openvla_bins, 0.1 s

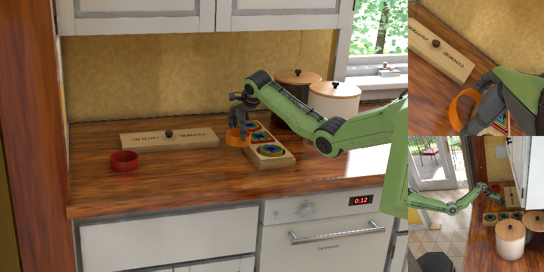R 114 -17 1625, -2 92 39, -28 -38 88, 78, tips 16 -6 125, 24 87 125, 6 87 125, -10 43 56. Base. Camera 710, 2 -92 -39

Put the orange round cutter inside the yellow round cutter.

128 128 128 128 128 128 167 128 128 128 128 128 128 128 128 128 128 128 128 113 128 126
